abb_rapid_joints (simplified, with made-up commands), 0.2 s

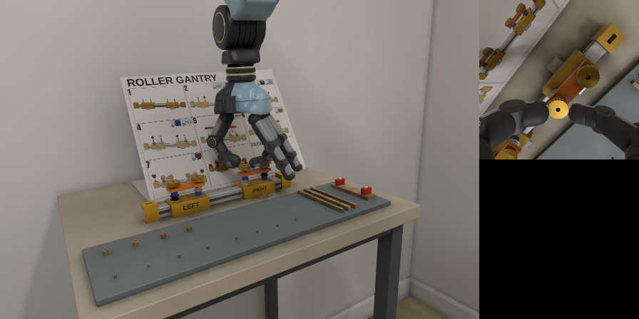R joints 15 62 -31 76 35 52 139, 738 -442 71, 0 -1 -100, -98 22 0, 20, tips 0 -23 158, 30 105 172, 0 20 161, -30 104 173. Torso joints 620. Camera 618 261 272, 18 -95 -26, -98 -17 -5
MoveAbsJ [15.3,61.6,-30.8,75.9,34.7,51.6,138.5], v10, fine, tool0;
g_MoveTo 20.4;
Set_thumb [0.0,-23.3,158.4];
Set_index [30.3,104.6,172.3];
Set_middle [0.0,20.5,160.6];
Set_ring [-30.3,104.1,172.8];
Set_torso [620.0];

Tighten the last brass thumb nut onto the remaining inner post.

MoveAbsJ [18.0,60.4,-25.9,75.6,29.0,50.6,117.8], v100, fine, tool0;
g_MoveTo 23.7;
Set_thumb [0.0,-25.0,158.4];
Set_index [30.3,114.6,165.3];
Set_middle [0.0,22.0,160.5];
Set_ring [-30.3,115.1,165.8];
